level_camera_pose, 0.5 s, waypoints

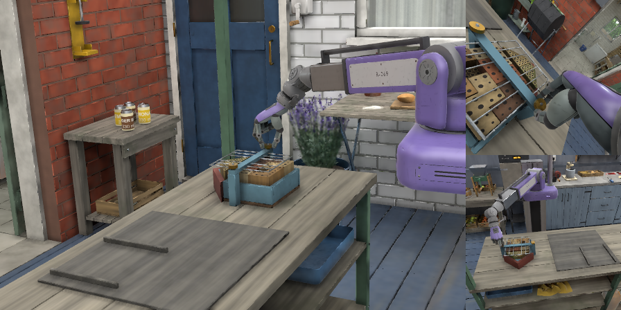R 82 551 2007, 0 100 -1, -98 1 21, 18, tips 14 29 122, 24 63 123, 6 62 122, -8 28 65, -17 31 57. Base. Camera 674, -1 28 96, 100 5 0
R520638752500600499402501521018t500500500i500500500m500500500r500500500l500500500 B500500500

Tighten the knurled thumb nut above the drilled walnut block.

R520638752500600500472500596003t503513496i499494498m500493497r500500499
